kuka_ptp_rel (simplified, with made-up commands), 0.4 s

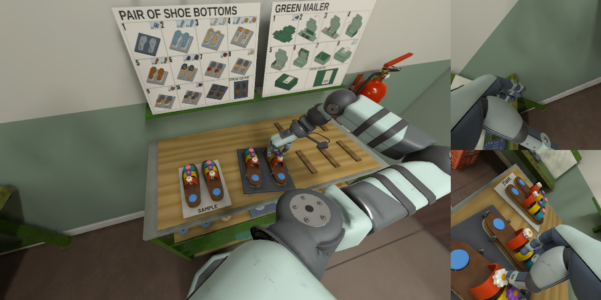R joints 74 119 115 116 70 -41 -133, 260 -445 994, 1 0 -100, 60 80 1, 18, tips 12 18 104, 13 61 105, 5 37 63, -8 34 56. L joints 157 -10 -54 118 -50 -13 -13, 448 356 1106, 0 0 -100, -100 0 0, 81, tips 13 10 103, 18 -89 104, 3 -89 105, -11 -90 102. Torso joints 724. Base. Head -41 49. Camera 110 -53 1454, 49 -43 -76, -66 -75 0

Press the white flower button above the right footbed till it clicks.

R: PTP_REL {A1 0.36, A2 0.29, A3 -3.02, A4 0.17, A5 -1.88, A6 1.03, A7 -0.76}
R: GRIP(17.3)
L: PTP_REL {A1 -0.01, A2 -0.17, A3 0.11, A4 -0.03, A5 0.04, A6 0.00, A7 0.18}
